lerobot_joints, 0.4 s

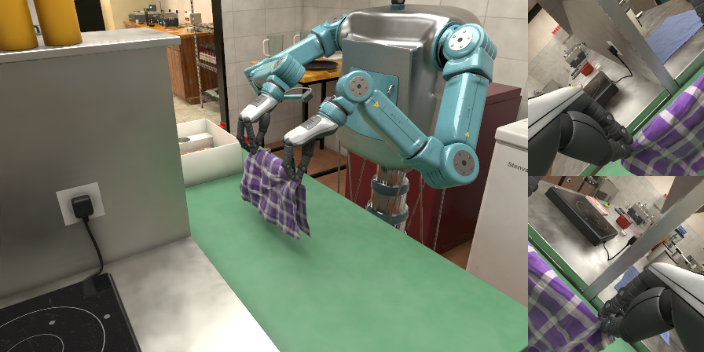R joints 71 15 -71 103 25 -91 68, 530 0 210, 16 1 -99, 98 10 16, 0, tips 15 39 125, 27 48 125, 5 49 125. L joints 38 25 -23 119 20 -94 28, 528 197 212, 15 -1 -99, -98 8 -15, 0, tips 14 -39 125, 25 -47 125, 5 -51 125. Torso joints 354. Base. Camera 985 865 601, -44 -78 -44, -86 50 -3
{"right_j1.pos": 70.8, "right_j2.pos": 14.7, "right_j3.pos": -71.1, "right_j4.pos": 102.6, "right_j5.pos": 24.6, "right_j6.pos": -90.8, "right_j7.pos": 67.8, "right_grip.pos": 0, "right_thumb_x.pos": 15.4, "right_thumb_y.pos": 39.0, "right_thumb_z.pos": 124.7, "right_index_x.pos": 26.8, "right_index_y.pos": 48.1, "right_index_z.pos": 125.0, "right_middle_x.pos": 4.7, "right_middle_y.pos": 48.9, "right_middle_z.pos": 125.3, "left_j1.pos": 37.8, "left_j2.pos": 24.9, "left_j3.pos": -22.8, "left_j4.pos": 118.5, "left_j5.pos": 19.5, "left_j6.pos": -93.9, "left_j7.pos": 27.6, "left_grip.pos": 0, "left_thumb_x.pos": 14.0, "left_thumb_y.pos": -38.8, "left_thumb_z.pos": 125.1, "left_index_x.pos": 24.9, "left_index_y.pos": -47.0, "left_index_z.pos": 124.6, "left_middle_x.pos": 4.6, "left_middle_y.pos": -50.6, "left_middle_z.pos": 125.4, "t1.pos": 354.3, "forward.pos": 0.0, "left.pos": 0.0, "turn_left.pos": 0.0}

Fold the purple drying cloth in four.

{"right_j1.pos": 71.8, "right_j2.pos": 14.3, "right_j3.pos": -72.0, "right_j4.pos": 94.6, "right_j5.pos": 20.8, "right_j6.pos": -82.3, "right_j7.pos": 66.4, "right_grip.pos": 0, "right_thumb_x.pos": 17.8, "right_thumb_y.pos": 61.7, "right_thumb_z.pos": 115.7, "right_index_x.pos": 19.9, "right_index_y.pos": 36.2, "right_index_z.pos": 119.5, "right_middle_x.pos": 4.9, "right_middle_y.pos": 41.5, "right_middle_z.pos": 121.4, "left_j1.pos": 40.7, "left_j2.pos": 22.5, "left_j3.pos": -24.2, "left_j4.pos": 109.3, "left_j5.pos": 16.1, "left_j6.pos": -84.7, "left_j7.pos": 26.1, "left_grip.pos": 0, "left_thumb_x.pos": 17.3, "left_thumb_y.pos": -61.7, "left_thumb_z.pos": 116.2, "left_index_x.pos": 19.6, "left_index_y.pos": -35.4, "left_index_z.pos": 119.3, "left_middle_x.pos": 4.9, "left_middle_y.pos": -43.5, "left_middle_z.pos": 121.7, "t1.pos": 355.0, "forward.pos": -0.1, "left.pos": 0.0, "turn_left.pos": 0.0}
